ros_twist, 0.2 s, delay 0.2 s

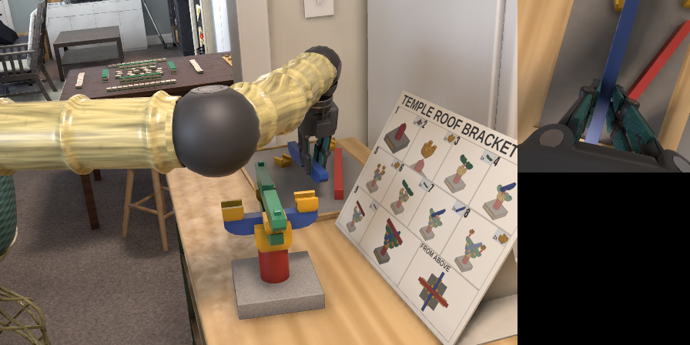R 823 -30 90, 0 28 -96, 100 -2 0, 20. Camera 401 -1163 560, 23 90 -38, 96 -28 -7

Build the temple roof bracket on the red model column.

twist: {linear: {x: -0.101, y: -0.136, z: 0.164}, angular: {x: -0.04, y: 0.01, z: -1.06}}
gripper: {position: 0.012}
